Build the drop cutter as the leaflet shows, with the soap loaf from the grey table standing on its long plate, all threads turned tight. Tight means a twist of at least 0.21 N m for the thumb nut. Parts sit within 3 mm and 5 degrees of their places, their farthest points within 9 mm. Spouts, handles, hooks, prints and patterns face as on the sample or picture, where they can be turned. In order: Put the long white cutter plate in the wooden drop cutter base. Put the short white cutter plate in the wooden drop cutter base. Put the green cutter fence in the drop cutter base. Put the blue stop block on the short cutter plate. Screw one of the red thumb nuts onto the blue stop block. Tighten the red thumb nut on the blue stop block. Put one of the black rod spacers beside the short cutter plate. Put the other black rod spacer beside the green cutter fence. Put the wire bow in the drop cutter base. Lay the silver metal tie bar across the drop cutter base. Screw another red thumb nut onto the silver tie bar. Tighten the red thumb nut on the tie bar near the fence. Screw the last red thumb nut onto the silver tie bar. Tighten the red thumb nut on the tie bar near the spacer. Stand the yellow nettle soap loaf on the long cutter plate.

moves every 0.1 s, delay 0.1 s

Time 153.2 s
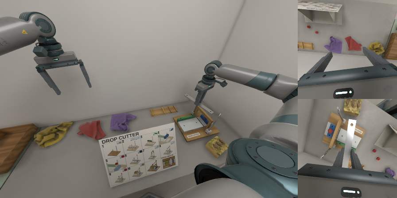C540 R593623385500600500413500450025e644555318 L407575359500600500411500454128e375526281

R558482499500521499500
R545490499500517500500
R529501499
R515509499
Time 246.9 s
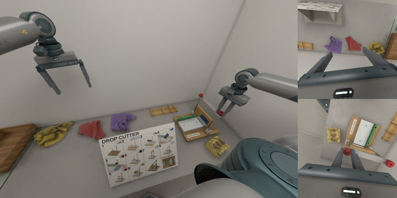C540 R620625362500600500478500598030e658552286 L407574359500600500411500454128e375526282

R500499499499576500500
R500499499499573500500
R500499499500554500500e499503505
R500499499500532500500
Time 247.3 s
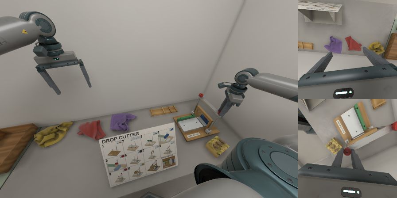C540 R620625363500600500554500584030e658552286 L407574359500600500411500454128e376525282

hold
hold
hold
hold
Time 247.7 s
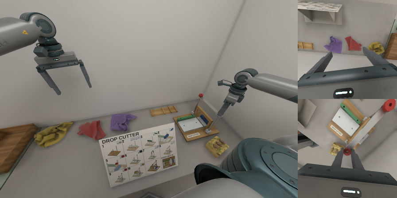C540 R620625363500600500569500572030e658553286 L407575359500600500411500454128e375526282

R500499499500497500510
R500499499500491500500
R499499498500474500500
R499499498500455500500
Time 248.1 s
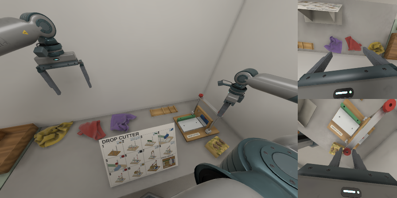C540 R620625363500600500566500575040e658553286 L407575359500600500411500454128e375526282

R499498498500440500500
R499498498500433500500e499502504
R499498498500430500500
R499499498500430500500
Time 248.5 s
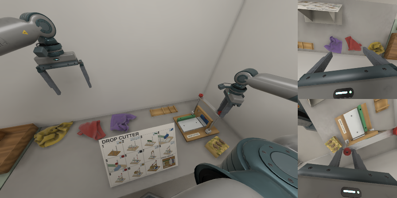C540 R620625363500600500520500598040e658552286 L407575359500600500411500454128e375526281

R500499498500429500500
R500499498500429500500e500502502
R500499498500429500500
R500499498500429500500
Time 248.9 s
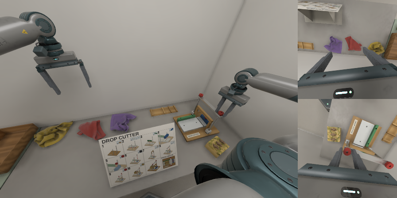C540 R620625362500600500439500580040e658553286 L407575359500600500411500454128e375526281

R500499498500429500500
R500498498500429500500e499502504
R500498499500430500500
R500498499500430500500
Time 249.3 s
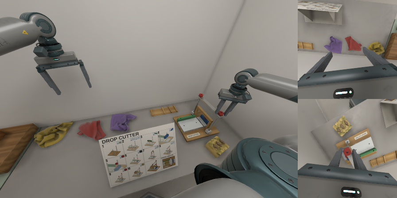C540 R620625362500600500403500525040e658552286 L407575359500600500411500454128e375526281

R500499499500429500500
R500499498500429500500e500502502
R500499499500429500500
R500499499501429500500
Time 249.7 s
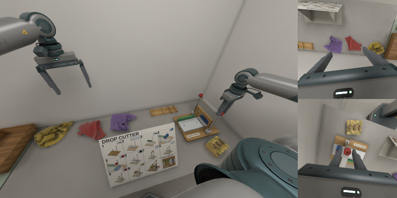C540 R620625362500600499417500444040e658553286 L407575359500600500411500454128e375526281

R500499499501429500500
R500499499500433500500e500501502
R500498499500450500500
R499498499
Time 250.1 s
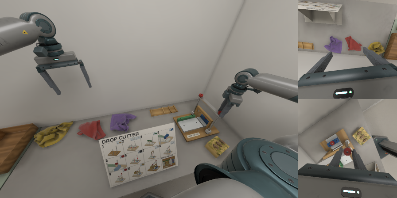C540 R620625362500600500477500403040e658553286 L407575359500600500411500454128e375526282

hold
hold
hold
R500499498
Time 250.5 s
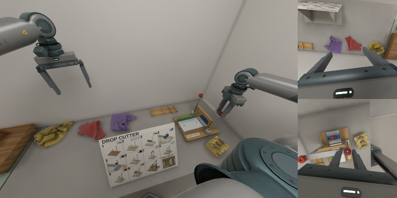C540 R620625363500600500494500400040e657553286 L407575359500600500411500454128e375526281

R500499498500501500481
R500499498500505500500
R500499499500512500500
R500499499500528500500
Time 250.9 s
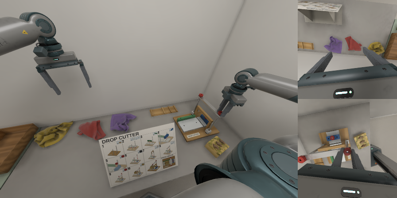C540 R620625362500600499493499400031e658553286 L407575359500600500411500454128e375526282

R500499499500544500500e500502502
R500499498500556500500
R500499498500562500500
R499499498500564500500
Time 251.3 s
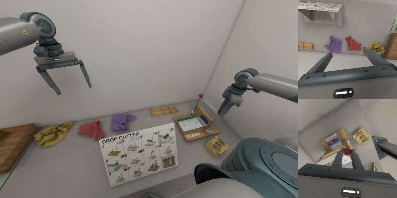C540 R620625362500600500456499410031e658553286 L407575359500600500411500454128e375526282

R499499498500565499500e499500504
R499499498500565499500
R499499499500566499500
R499499499500566500500e499500504
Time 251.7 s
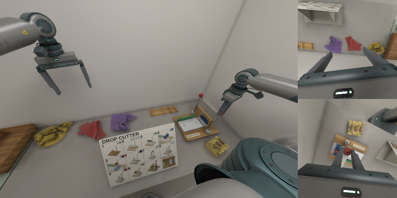C540 R620625362500600500409500458031e658553286 L407575359500600500411500454128e375526281

R499499499500566500500
R499499499500565500500e499502504
R499499499500564500500
R499499499500556500500
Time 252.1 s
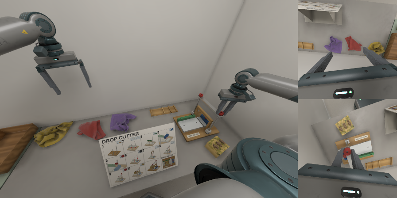C540 R620625362500600500404500527031e658552286 L407574359500600500411500454128e375526282

R499499499500546500500
R499499499500538500500e499501504
R499499499500533500500
R499499499500527500500
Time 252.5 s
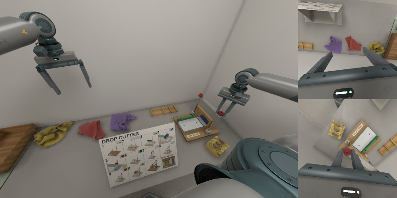C540 R620625363500600500435500576031e657552286 L407574359500600500411500454128e375526282

R499499499500520500500
R499499499500497500500
hold
hold
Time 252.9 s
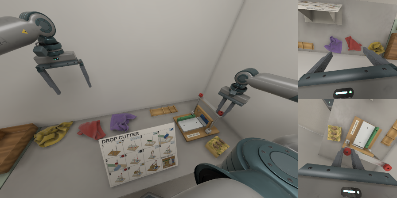C540 R620625363500600500449500586031e657552286 L407574359500600500411500454128e375526282

hold
R500499499
hold
R500499499501503500500
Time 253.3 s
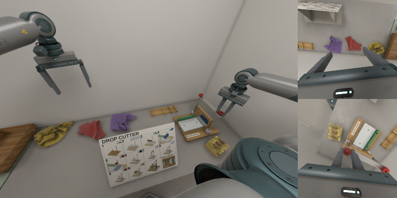C540 R620625362500600500443500582030e657552286 L407574359500600500411500454128e375526282

R500499499501507500500
R500499499501509500500
R500499499500509500500
hold
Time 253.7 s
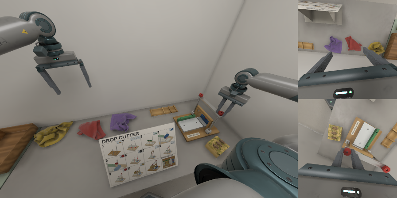C540 R620625362500600500448500585030e658551286 L407574359500600500411500454128e376526282

hold
R500499499500503500500
hold
hold
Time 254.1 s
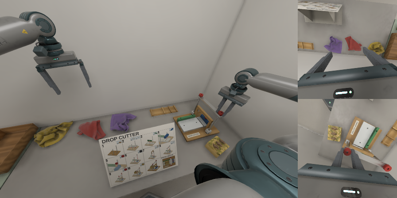C540 R620625362500600500449500586030e658551286 L407574359500600500411500454128e376526282

hold
R500499499501502500512
hold
hold
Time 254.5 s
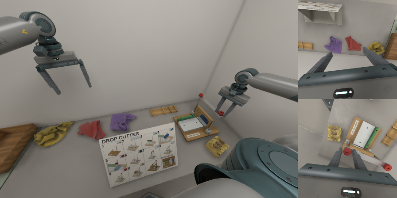C540 R620625363500600500450500587042e658551286 L407574359500600500411500454128e376525282

R499498498
R499498498500500500500
hold
hold
R499499499500486500500
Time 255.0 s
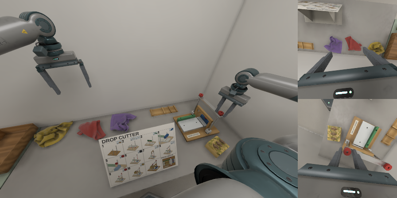C540 R620625362500600500451500587042e658551285 L407574359500600500411500454128e375525282

R500499499500472500500e500503502
R500499499500455500500
R500498498500445499500
R499499498500438499500e500502502
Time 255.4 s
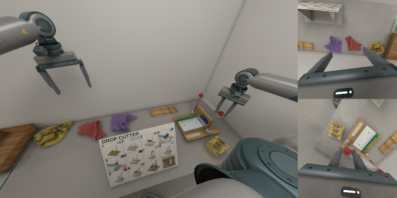C540 R620625363499600500427500569042e658552285 L407574359500600500411500454128e375525281

R499499498500435500500
R499499499500434500500
R500498499500434500500
R500498499501434500500e500500501
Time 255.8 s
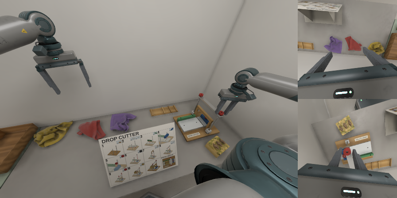C540 R620624362500600500400500498042e657551286 L407574359500600500411500454128e376525281

R499498498501434500500
R499499498501434500500e500502501
R499499498500434500500
R500499499500434500500e500503502
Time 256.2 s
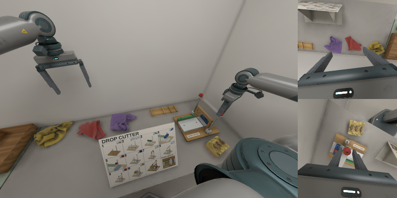C540 R620625362500600500425500434042e658552285 L407574359500600500411500454128e375525282

R500499499500437499500
R500499499501453500500
hold
hold
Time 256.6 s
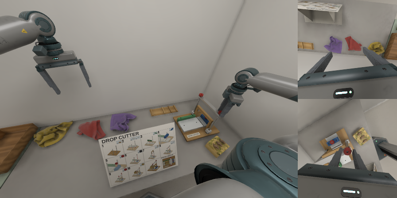C540 R620624362500600500472500404042e658552285 L407574359500600500411500454128e376525281

hold
hold
hold
R500490498500500499500
R502483497
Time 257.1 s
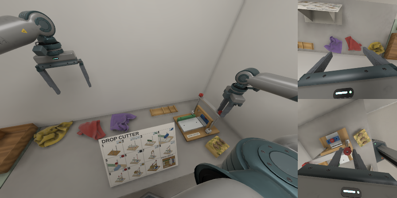C540 R620624362499600500475500403042e658552285 L407574359500600500411500454128e376525281

R509482495500497499500
R520490492500493500500
R534504485500488500500e504502479
R546519479500483500540
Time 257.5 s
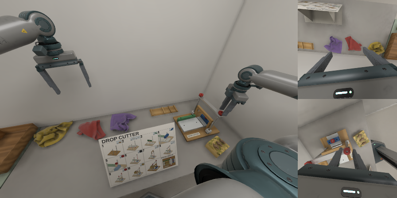C540 R622620362500600500477500403042e658551284 L407574359500600500411500454128e376525281

R549533471500479500540
R545543464500476500540
R533550459500476500537e503500464
R518555456500476499500e502503468
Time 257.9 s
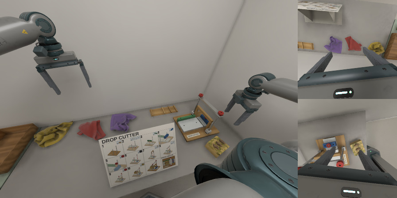C540 R638631353500600500501500400115e660552270 L407574359500600500411500454128e375526282

R500557458501476499500e501504476
R484556461501476499500e501504484
R468553467500475500500e500507499
R456547472500475500500
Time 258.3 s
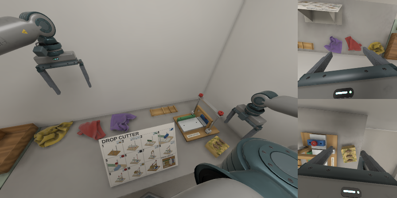C540 R638649341501600500526500403119e660553263 L407575359500600500411500454128e375526282

R454538479500478500500
R459527486500483501500
R472516491500490501500
hold
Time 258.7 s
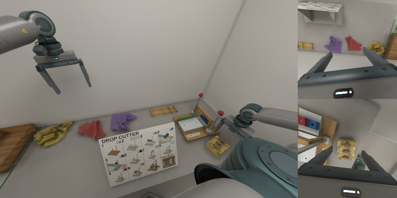C540 R626660335501600500546500411119e660553267 L407574359500600500411500454128e376525282

hold
hold
hold
hold
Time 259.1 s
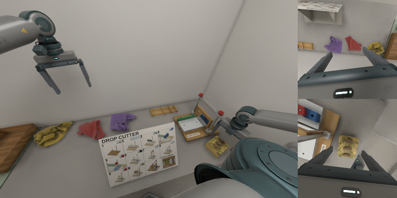C540 R623662334500600500550500413119e660553269 L407574359500600500411500454128e376525282

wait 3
R500511499e500506508
R500524499e500507514
R500534500e498510521 Le501501502
R499538500e497510524
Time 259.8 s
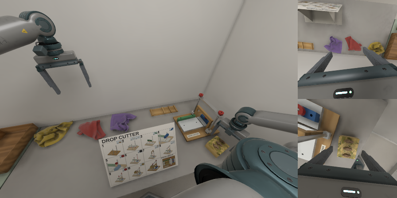C540 R623665334500600500550500413119e660555270 L407574359500600500411500454128e376525282

R500535500
R499531498
R500521498
hold
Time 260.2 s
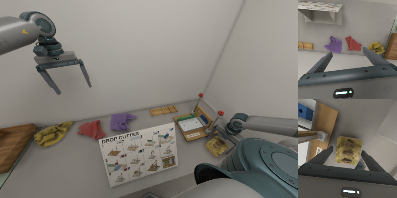C540 R623678334500600500550500413119e659557278 L407574359500600500411500454128e375526282

hold
hold
hold
R500499499500500500469
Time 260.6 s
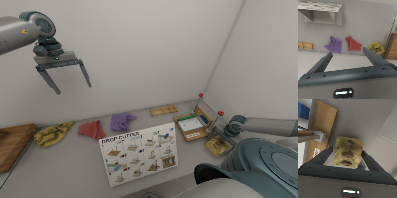C540 R623680334500600500550500413119e659558279 L407574359500600500411500454128e375526282

hold
hold
hold
hold
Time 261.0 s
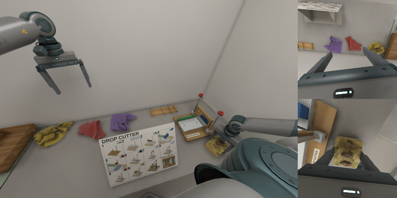C540 R623680334500600500550500413093e659558279 L407574359500600500411500454128e376526282

R499499499500500500493
R499499499500500500504
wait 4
R499489498
R499480498500501500500
R498476498501505500500e502498484
R496477498501509500500e502499486
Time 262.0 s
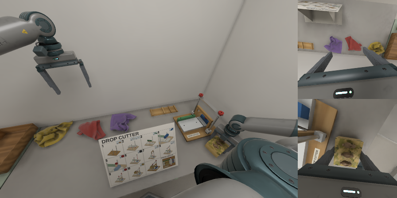C540 R623677334500600500549500413093e659557277 L407574359500600500411500454128e375526281

R492479498501515500500e501503489
R490482498500519500500e500504495
R488485499500523500500e500505497
R488487499500525500500e500505498
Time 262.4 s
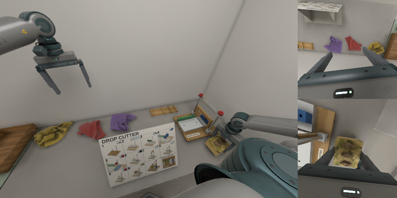C540 R621672334500600500538500407093e659557274 L407574359500600500411500454128e375526282

R488489498500526500500e500504500
R487489498500526500500e500504501
R486489499500526500500e500505502
R486489500500526500500e500506502
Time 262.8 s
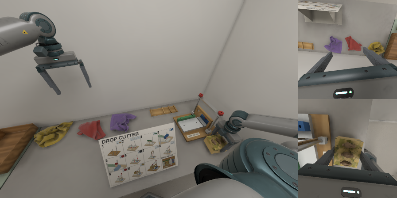C540 R618669334500600500511500401093e659559273 L407574359500600500411500454128e375526282

R486490501500526500500e499507505
R486490501500526500500e499507505
R485490502500526500500
R484490503500526500500
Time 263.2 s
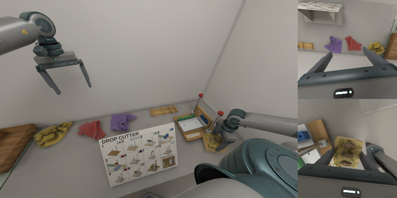C540 R613667334500600500479500402093e659561274 L407574359500600500411500454128e375526282

R484490504500526500500
R485490505500526500500e499506510
R484490506501526500500e497507513
R484490506501526500500e497507513
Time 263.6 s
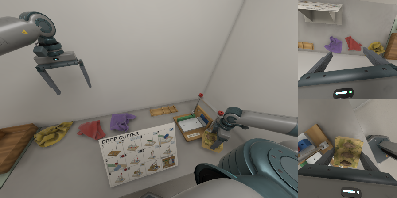C540 R608665336500600500453500412093e659563277 L407574359500600500411500454128e375526281

R483490507501526500500e496505517
R483490509500526500500e496504520
R482491510500526501500e496503520
R482491511500526501500e494504523
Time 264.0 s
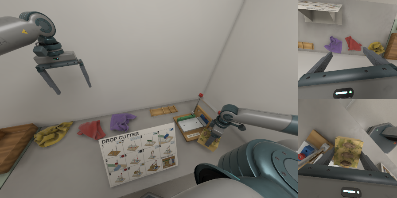C540 R604663338501600500433501426093e658564281 L407574359500600500411500454128e375526282

R482491512500526500500e494502525
R482491512500525500500e493502526
R484492512500522500500e494498525
R486493509500517500500e495496521
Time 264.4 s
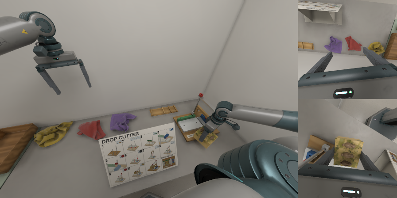C540 R598661343500600500413500451093e656565289 L407574359500600500411500454128e375526281

R491494506501511500500e496495515
hold
hold
hold
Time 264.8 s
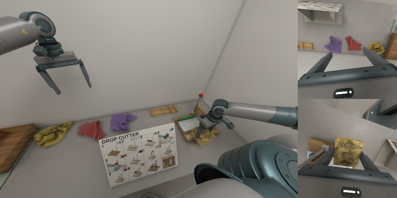C540 R595660345500600500408500462093e656564292 L407574359500600500411500454128e375526281

hold
hold
R496496502500505500500
R493495506500510500500
R489494511500517500500
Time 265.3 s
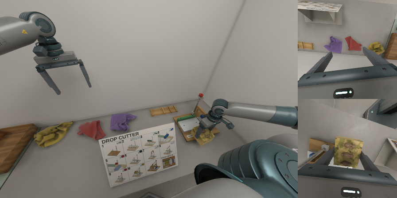C540 R595660345500600500407500463093e655564292 L407574359500600500411500454128e375526281

R487493514500521500500
R486493516500524500500
R486493517500525500500
R487493517500525500500
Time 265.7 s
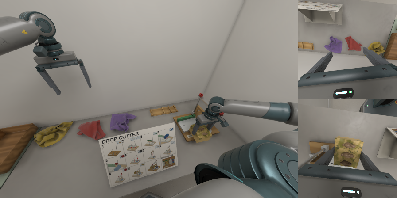C540 R592659349500600500402500482093e653563299 L407574359500600500411500454128e375526281

R489493518501525500500
R491493517501526500500
R492493517501526500500
R494494517500526500500
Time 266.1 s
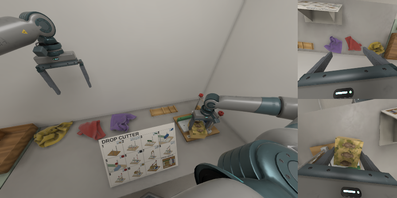C540 R588658355500600500400500510093e651561305 L407574359500600500411500454128e375526281

R495494518500525500500
R496495518500525500500
R497495518501526500500
R498495517501526500500
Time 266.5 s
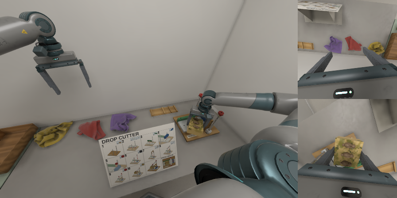C540 R587657361500600499407500537093e649560310 L407574359500600500411500454128e375526281

R500495517501526500500
R501495517500525500500
R502495518500525500500
R502496518500526500500
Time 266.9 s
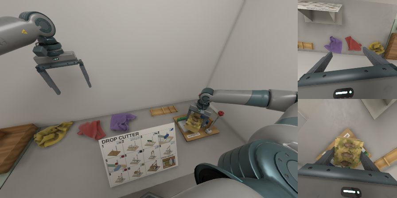C540 R586657367500600500421500561093e647559314 L407574359500600500411500454128e375526281

R503496518501526500500
R504496518501526500500
R505496518501525500500
R506497518500525500500
